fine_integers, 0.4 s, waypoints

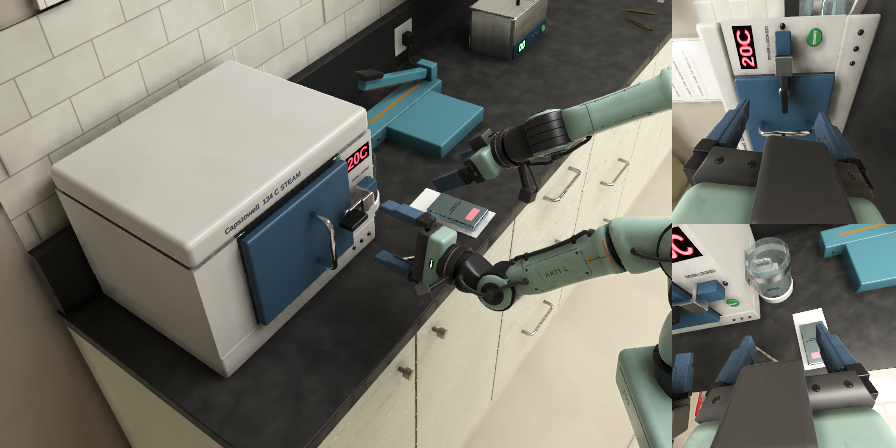R 321 -451 1077, 59 -46 -66, -62 -79 0, 87. L 458 -299 1066, 79 -62 0, 13 17 -98, 94. Camera 477 570 1871, 6 -74 -67, -100 -1 -8
32064,-45118,107666,24926,-8634,11355,8702,45795,-29922,106627,-6099,17080,-15302,9399

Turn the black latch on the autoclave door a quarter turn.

32085,-45131,107664,24926,-8635,11354,8702,44953,-29241,106613,-6128,17066,-15315,9399
